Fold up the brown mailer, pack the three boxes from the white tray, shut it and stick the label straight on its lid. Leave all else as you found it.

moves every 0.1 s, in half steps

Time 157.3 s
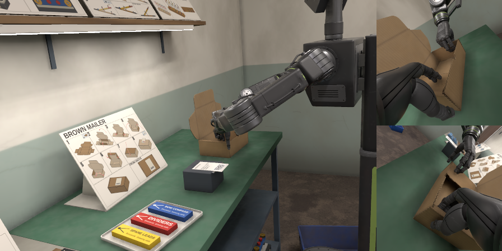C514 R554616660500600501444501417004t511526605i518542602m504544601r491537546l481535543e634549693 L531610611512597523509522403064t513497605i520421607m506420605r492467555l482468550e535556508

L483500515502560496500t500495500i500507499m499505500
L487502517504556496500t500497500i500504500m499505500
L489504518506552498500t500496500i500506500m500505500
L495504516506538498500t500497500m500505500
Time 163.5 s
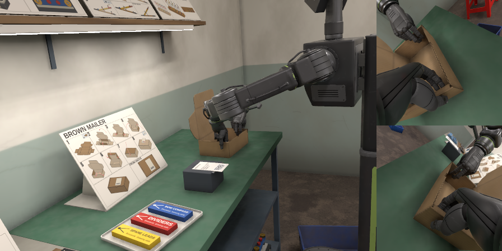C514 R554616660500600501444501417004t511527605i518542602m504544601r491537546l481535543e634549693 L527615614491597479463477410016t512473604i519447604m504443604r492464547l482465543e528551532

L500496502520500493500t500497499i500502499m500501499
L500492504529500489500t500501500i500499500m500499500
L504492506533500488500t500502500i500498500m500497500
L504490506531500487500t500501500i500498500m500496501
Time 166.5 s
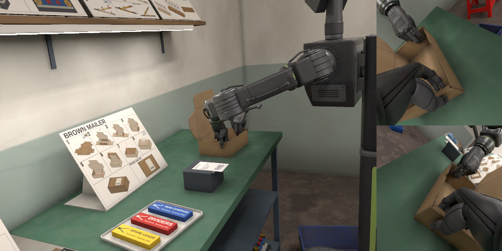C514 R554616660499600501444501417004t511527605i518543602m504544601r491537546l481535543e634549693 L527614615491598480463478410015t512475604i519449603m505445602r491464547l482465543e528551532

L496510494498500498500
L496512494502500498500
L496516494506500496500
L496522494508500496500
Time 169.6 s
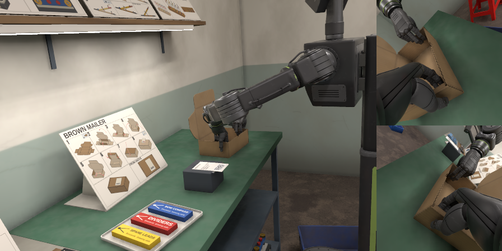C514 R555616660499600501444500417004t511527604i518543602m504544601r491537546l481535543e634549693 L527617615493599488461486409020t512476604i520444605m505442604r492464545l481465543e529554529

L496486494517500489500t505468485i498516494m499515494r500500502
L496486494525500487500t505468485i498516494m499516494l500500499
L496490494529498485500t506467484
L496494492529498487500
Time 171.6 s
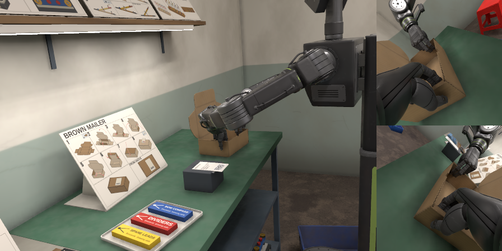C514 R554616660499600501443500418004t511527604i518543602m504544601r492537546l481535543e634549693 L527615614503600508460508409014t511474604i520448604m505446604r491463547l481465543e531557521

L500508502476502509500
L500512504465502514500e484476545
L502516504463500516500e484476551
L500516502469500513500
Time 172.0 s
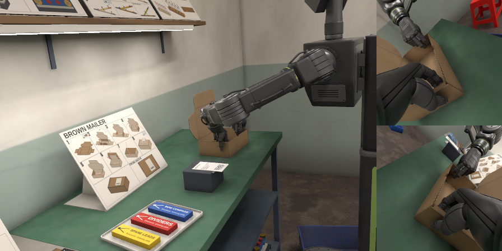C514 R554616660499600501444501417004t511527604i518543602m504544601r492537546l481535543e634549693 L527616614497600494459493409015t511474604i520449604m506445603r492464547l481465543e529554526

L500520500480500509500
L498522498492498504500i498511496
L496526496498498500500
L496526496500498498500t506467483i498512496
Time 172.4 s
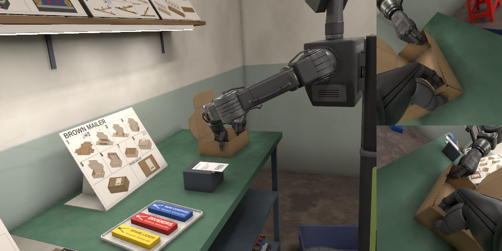C514 R554616660499600501444501417004t511527604i518543602m504544601r491537546l481535543e634549693 L527616614494599488460486409015t511475604i520449603m506445603r492464547l481465543e529553529

hold
L496524496
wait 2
L496524496t505472489i499508498m499509498
Lt504478492i499506499m499506499
Lt504481494i499504500m499505500
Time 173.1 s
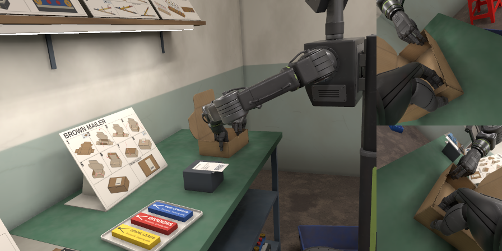C514 R554616660499600501444501417004t511527604i518543602m504544601r491537546l481535543e634549693 L527617614494599489460488409016t511476604i520449604m505445603r492464547l481465543e529554529

L496524496t503484495i499503500m500504500
L496524496t503486496i500503499m500503500
Lt503488497i500503499m500503500
Lt503489497i500502499
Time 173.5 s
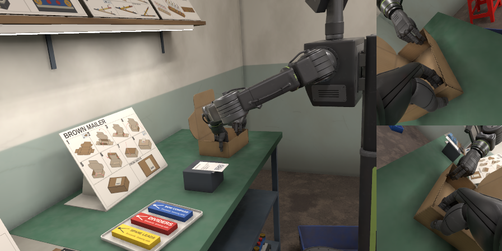C514 R554616660499600501444501417004t511527604i518543602m504544601r491537546l481535543e634549693 L527617614494599488460487409018t511476604i520448604m506444604r492463546l481465543e529554529

Lt503490497i499502500m499503500
Lt502490498m499502500
hold
Lt502491498i500502500
Lr500500502
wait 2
L498502496502500496500t503483495i499506498m500506498r500501503l501500502
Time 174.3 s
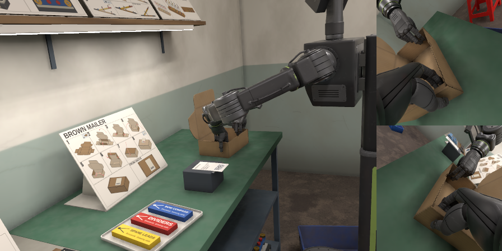C514 R554616660499600501444501417004t511527604i518543602m504544601r491537546l481535543e634549693 L527618615493599488460486409019t511477604i520446605m505443604r492464545l481465543e529554529

L498488494508500494500t504472489i498512496m500512496
L498484494516500491500t505466484i498516494m500516494l501500501
L496484494525500487500r500500501
L496488494529498485500t506466483i498516494m499515493l500500499
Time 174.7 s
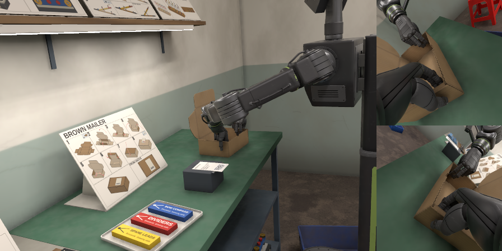C514 R554616660499600501444501417004t511527604i518543602m504544601r492537546l481535543e634549693 L527616614496600493459492409016t511475604i520448604m506445604r492463547l482465544e529554526

L494494494529498485500i498514495
L494498494523498489500m498513494r500501499
Lm498512495
hold
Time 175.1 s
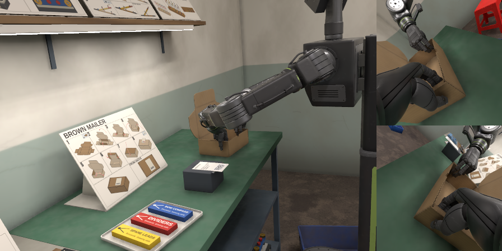C514 R554616660499600501444500417004t511527604i518543602m504544601r492537546l481535543e634549693 L527615614502600507459507409014t511475604i521449605m505447604r492463547l482465543e531557521

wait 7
Lt508466483i497514494m500512494
hold
hold
hold
hold
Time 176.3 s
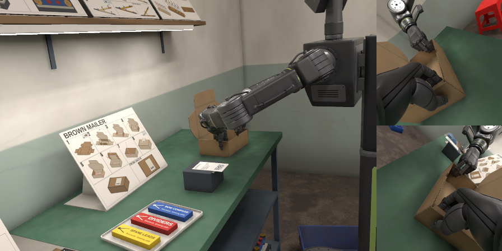C514 R554616660499600501444500417004t511527604i518543602m504544601r492537546l481535543e634549693 L527615614502600508459508409014t511474604i520449605m505447604r492463547l482465543e531557521

L498504500488498503500
L498510500476498509500t506473488i498510496m500509496
L500514502469498513500t506478491i498508497m500506497
L500516502469498513500t505482494i498506498m500505498
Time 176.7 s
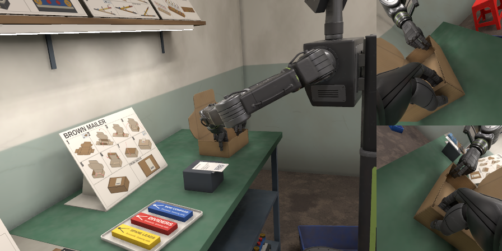C514 R554616660499600501444501417004t511527604i518543602m504544601r492537546l481535543e634549693 L527616614499600499459498409015t511474604i520448605m505445604r492464547l482465543e530555524

L500518502476498509500t505485495i499505498m499505499
L498522502484498505500t504487496i499505499m499504500
L498524500t504488496i499504499m500504500
L498524498t504489497i499503500m500504500
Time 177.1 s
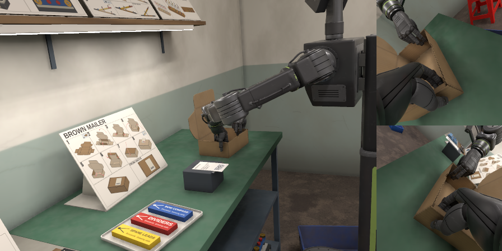C514 R554616660499600501444501417004t511527604i518543602m504544601r492537546l481535543e634549693 L527617614495599489460488409017t511475604i520447605m505444604r492464546l482465543e529554528

L498524496t502490497m500504499
L498524496
Lt502490498
Lt502490498i500503499m500503499
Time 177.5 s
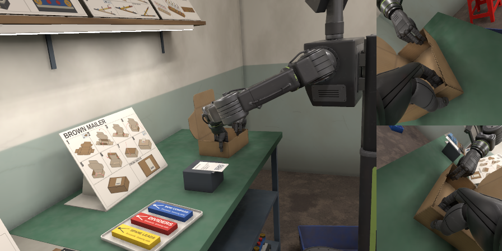C514 R554616660499600501444501417004t511527604i518543602m504544601r491537546l481535543e634549693 L527617614494599489460487409019t511476604i519447605m506444604r492464545l482465543e529554529

Lm500503500r500500502
Lt502490498
hold
Lr500500503
L498520496498500498500t503482495i499507499m499507498r500501504l500500501
Lt504471488i498512496m499512495
L498518496t505465483i498516494m499516493r499500503
Ll501500500
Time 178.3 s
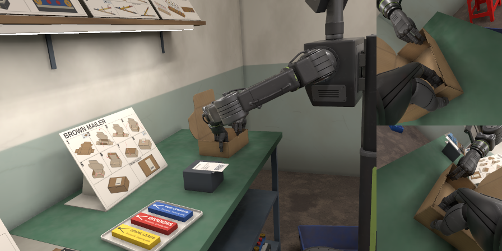C514 R554616660499600501444501417004t511527604i518543602m504544601r491537546l481535543e634549693 L527618615493599488460487409017t511476604i520448605m506444605r492464545l481465544e529554529

L496516494t506465483
Lr500500502e500500500
L498514496l500500499
L498512494500500496500
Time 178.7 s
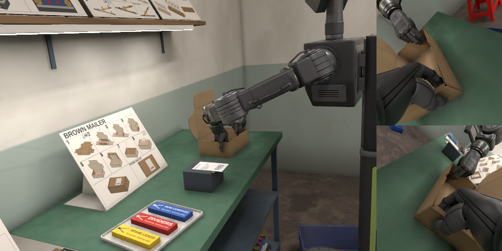C514 R554616660499600501444501417004t511527604i518543602m504544601r491537546l481535543e634549693 L527618614493599488460487409017t511476604i520448605m506444605r492464545l482465543e529554529

L496510494502500494500
L496508494506500494500
L496508494506498494500
hold
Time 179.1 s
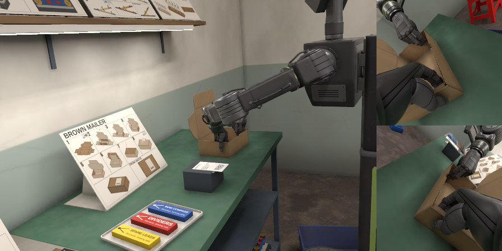C514 R554616660499600501444501417004t511527604i518543602m504544601r491537546l481535543e634549693 L527617614494599491459490409017t511476605i520448605m506445604r492463546l481465543e529554528

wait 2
L496506494
hold
L498504494
L498502494
L498500494502498496500
hold
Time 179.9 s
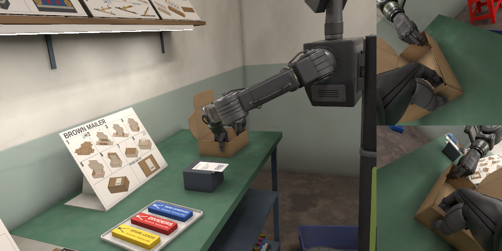C514 R554616660499600501444501417004t511527604i518543602m504544601r492537546l481535543e634549693 L527617614495600492459490409016t511475604i520448605m506445605r492463547l481465543e529554527

L496498494504498494500
L496498494
L496498494504498494500
L496500494506498496500
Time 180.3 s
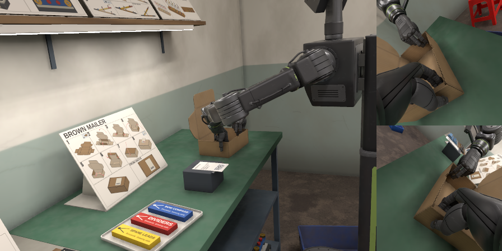C514 R554616660499600501444501417004t511527604i518543602m504544601r492537546l481535543e634549693 L527617614496600493459492409016t511475604i520448605m506445604r492463547l481465543e529554526

L496500494506498496500
L496500494506498494500
L496498494506498494500
L496498494506496494500
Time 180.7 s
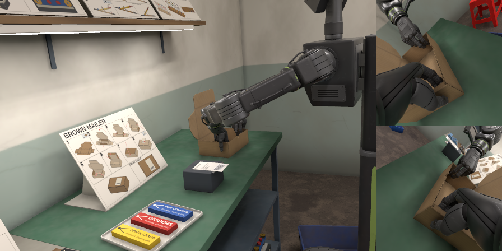C514 R554616660499600501444501417004t511527604i518543602m504544601r492537546l481535543e634549693 L527616614497600496459495409015t511475605i520449604m506446604r492463547l481465543e530555525

L496498494508496494500
Lt506465482m499512494
L496500496506498496500
hold
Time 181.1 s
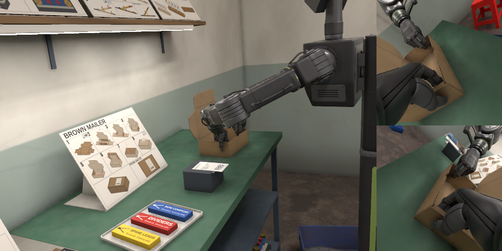C514 R554616660499600501444501417004t511527604i518543602m504544601r492537546l481535543e634549693 L527616614498600499459499409015t511475604i520449604m506446604r492463547l482465543e530555524

hold
hold
L496500496506498494500
L496500494510496492500
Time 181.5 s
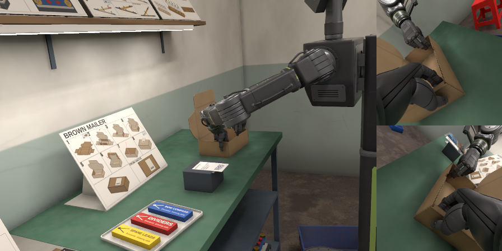C514 R554616660499600501444501417004t511527604i518543602m504544601r492537546l481535543e634549693 L527616614499600500459500409015t511475604i520449604m506447604r491463547l482465543e530555524

L496500494512496491500
L496500494514496491500
L496500494514498491500
L496500494516498491500
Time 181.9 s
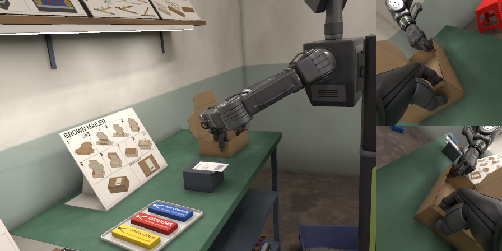C514 R554616660499600501444501417004t511527604i518543602m504544601r491537546l481535543e634549693 L527616614502600507460507409014t511474604i520449604m506447604r491463547l482465543e531557521

L496502494516498491500
L496502494514498493500
L496502496514498493500
L496502496514498491500
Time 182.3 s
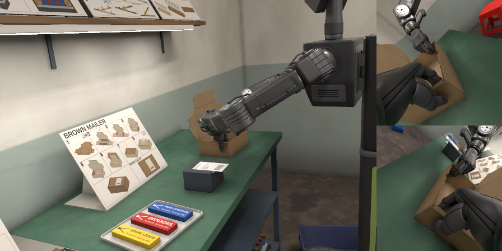C514 R554616660499600501444501417004t511527604i518543602m504544601r491537546l481535543e634549693 L527616613505599516460517410013t511474604i520449604m506447604r491462548l482465543e533559518

L496502494516498491500
L496504494516498491500
L496504494514498491500
L496504496514498491500
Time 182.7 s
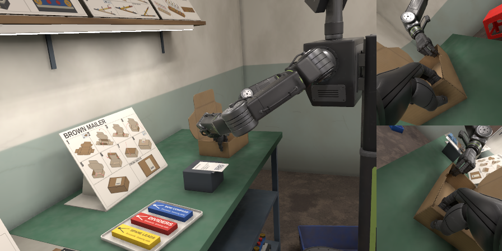C514 R554616660499600501444501417004t511527604i518543602m504544601r491537546l481535543e634549693 L527616613509597524460526412013t511474604i520449605m506447604r491462548l482465543e534561516

L496504496515498489500
L496504496514498491500t508467483i497515494m498511495r500501499
L496504496510498492500
L498504498506498494500
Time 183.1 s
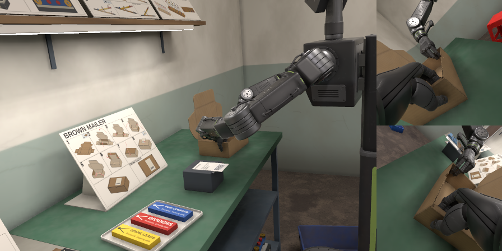C514 R554616660499600501444501417004t511527604i518543602m504544601r491537546l481535543e634549693 L526616613512594531461533414013t511473604i520448605m505446604r491462549l482465543e536563515

L498504498
hold
hold
L498502500488498501500t506475490i498512495m500509496e488482505
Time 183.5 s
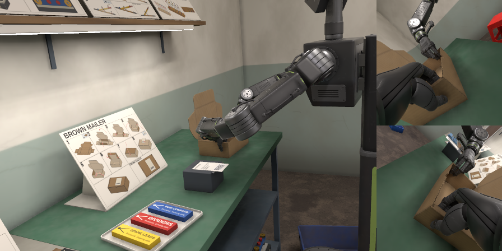C514 R554616660499600501444501417004t511527604i518543602m504544601r491537546l481535543e634549693 L526616613512594531461533414013t511473604i520448605m505446604r491462549l482465543e536564515

L500500502476498507500t502491498i499504499m500503499r500501500
L500500504465498512500t500501500i500499500m500499500r500500501
L502502506459498516500t500502500i500499500r500500501
L502506508455498518500t500503500i500499500m500499500
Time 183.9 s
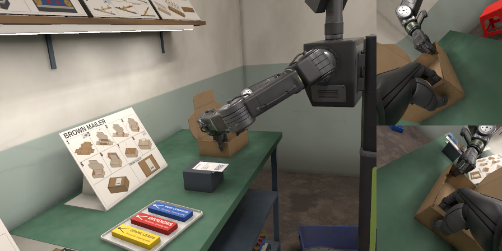C514 R554616660499600501444501417004t511527604i518543602m504544601r491537546l481535543e634549693 L527615613507599516461517410017t511474604i520446605m505444605r491462548l482465543e533558518

L502508508455500518500t500503500i500499500m500499500
L502508506459500518500t500503500i500498500m500498500
L500508504465500514500r500500501
L496508500477498511500i500499499m499499499
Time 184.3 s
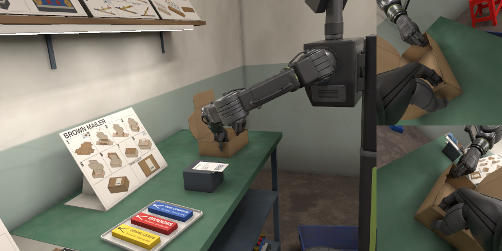C514 R554616660499600501444501417004t511527604i518543602m504544601r491537546l481535543e634549693 L527616613496600491460490409023t510477604i520443605m505441605r491462548l482465543e529554526

L494506496
L492506492494500502500
L490504490
L491504488r500500501
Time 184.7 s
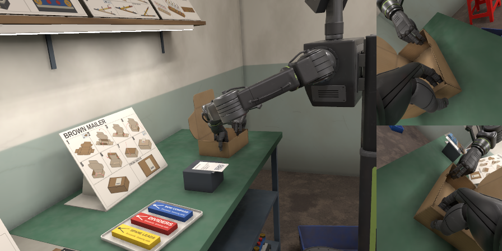C514 R554616660499600501444500417004t511527604i518543602m504544601r491537546l481535543e634549693 L526616613494599487460486409025t510478604i520441605m505438605r491462549l482465543e529553527

L489504485i499503500m500503500
L489504485m500505500e498492490
L489504485i499506499m500506499
L487506483m500508498
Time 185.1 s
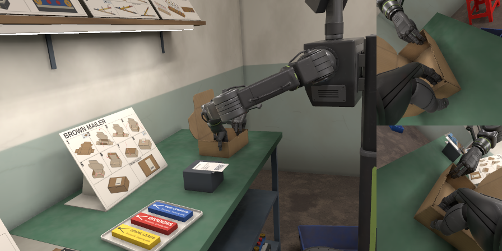C514 R554616660499600501444500417004t511527604i518543602m504544602r491537546l481535543e634549693 L526615612494599487460486409029t510478604i520438606m505435606r491461550l482465543e528551527

L487504483i499509498m500510497r500501499
L487504481i499511498m500512497
L487504481i499512498m499513497
Li498514497m499515496r500501499
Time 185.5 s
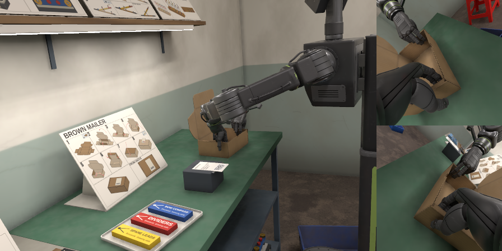C514 R554616660499600501444500417004t512528604i518544602m504544602r491537546l481535543e634549693 L525615611494599488460486409031t510478604i521436606m505434606r491462549l482465543e528551526

Li498516497m499517495r500501499
Li498517496m499519494
Li498519496m499520493r500501499
Li498520495m499521492
Li498521495m500523492r500501499
Li498522494m500523491r500501499
Li497522493m500524490
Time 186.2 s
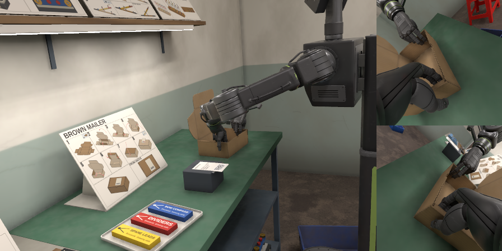C514 R554616659499600501444500417004t512528604i518544603m504545602r491537547l481535543e634549693 L525615611494599488460487409029t510478604i521438606m506435606r491462548l482465543e528551525

Li497523493m499525490
Li496523493m498525490
Li497524492m498526489
L493506488m498526489
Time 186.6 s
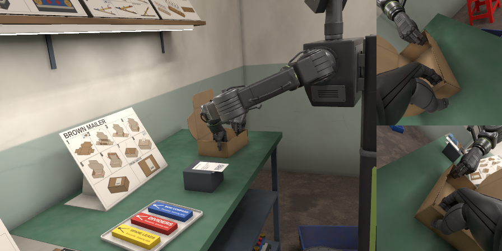C514 R554616659499600501444500417004t512528604i518544603m504545602r491537547l481535543e634549693 L525615611495599488460487409027t510478604i520440606m505437605r491463548l482465543e528551525

L496506498i497524491m499527488r500500501
L500504506496500502500r500499501
L502502510494500504500m502525488
L502498510490500506500t503496500i501505499m505508498r501504507l501502507
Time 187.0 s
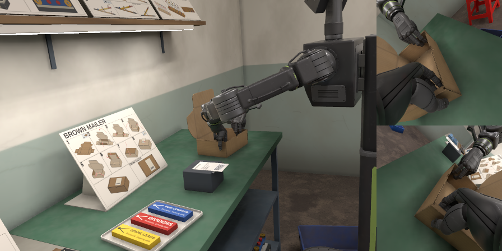C514 R554616659499600501444500417004t512529604i518545603m504546602r491537547l481535543e633549693 L526615613494599487460486410018t510478604i517450603m500445603r491462549l482465543e528551528

L500494506488498505500t503493499i502498501m505500500r501504505l501502506
L500494502490498504500i502496501m504497501
Lt501493498i501499500r500500499l500499500
L502498504496500502500t501491498i500504500m501502500
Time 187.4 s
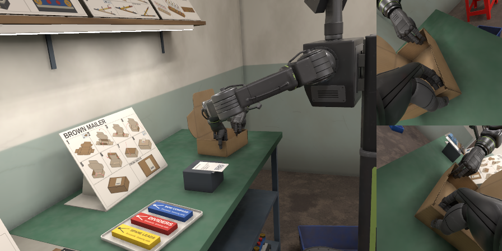C514 R554616659499600501444500417004t512529604i518545603m504545602r491537546l481535543e634549693 L526614613492598482461480410018t512476604i519447604m505443604r492466553l482467548e528550530

Li500505499m500504499
Lt502490497i500506499m500505499l500500499
Lt502488497i500506498m500505499r500500499
L502502502502500498500t502487496i499507498m500506498
L500502500506500496500t502486496l500500499
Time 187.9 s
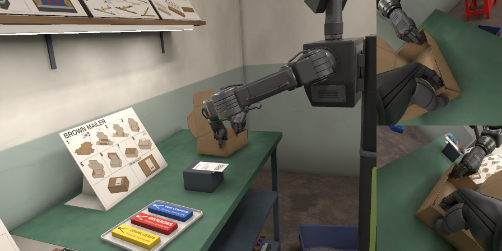C514 R554616659499600501444500417004t512529604i518545603m504545602r491537546l481535543e634549693 L526614613491598482461480410017t512476604i520448604m505445604r492466551l482467547e527550530

L500502500510500494500t503484496i499508498m499507498r500500499
L500502500514500493500t503483495
L500502500516500493500t503483494i499509497m499508497
L500502500516500493500t503482494i498510497m500509497r500499499l500499499
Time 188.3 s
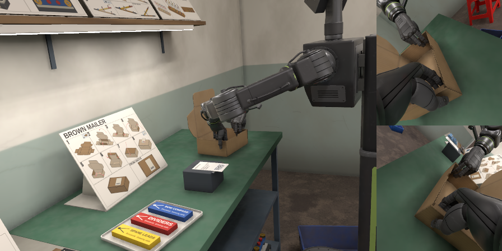C514 R554616659499600501444500417004t512529604i518545603m504545602r491537546l481535543e634549693 L526614613495599489460487409016t512475604i520449605m504445604r492466551l482467546e528551527

L500502500516500493500t504480493i498512496m500510496
L502500500516500493500t504479493m500511496
L500500500518500493500t504478492i499513495m500511495r500500499
L500502500518500493500t505477491i498513494
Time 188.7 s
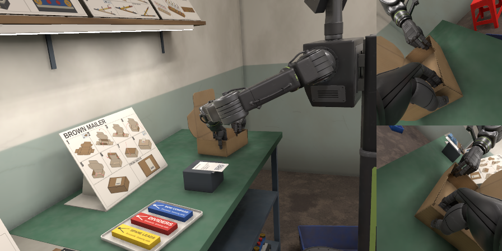C514 R554616659499600501444500417004t512529604i518545603m504545602r491537546l481535543e634549693 L526614613499600498460497409014t513474604i520449605m505446604r492465550l482466545e529553524

L500502500518500493500t505476491i498514494m499511495l501500499
L500502500516500493500t505475490i498515494m499512495
L500502502516500491500
L500502502518500491500t506474489i497515493m500512494r499500499
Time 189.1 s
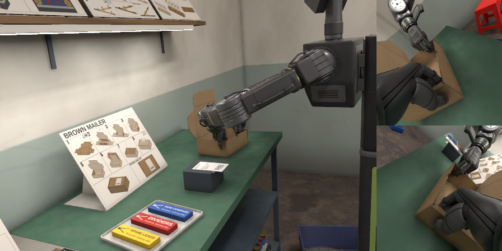C514 R554616659499600501444500417004t512529604i518545603m504545602r491537546l481535543e634549693 L526614612503600507459508409013t513474604i521449605m504447604r492465549l482466544e531555520

L500502502518500491500t506473488i496516493m500513494
L502502500518498493500t506472487m500513493r500499499l500499499
L500500502516498493500t506471486i498517492r500499499
hold
